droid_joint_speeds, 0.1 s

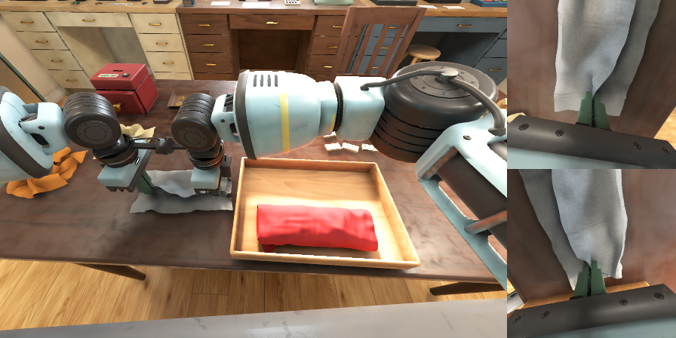R joints 127 1 -100 85 93 -80 -1, 477 76 20, 0 1 -100, 100 -8 0, 2. L joints 128 52 -101 112 89 -81 -35, 491 247 20, 0 0 -100, -100 9 0, 2. Torso joints 291. Base. Head -3 52. Camera 224 -4 424, 61 -3 -79, -5 -100 0

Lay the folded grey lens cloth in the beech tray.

[0.06, 0.01, 0.06, 0.02, 0.05, -0.06, 0.01, 0.99, 0.05, 0.01, 0.05, 0.02, 0.06, -0.07, 0.00, 0.99, 0.000, 0.000, 0.000, 0.00, 0.00, 0.00]
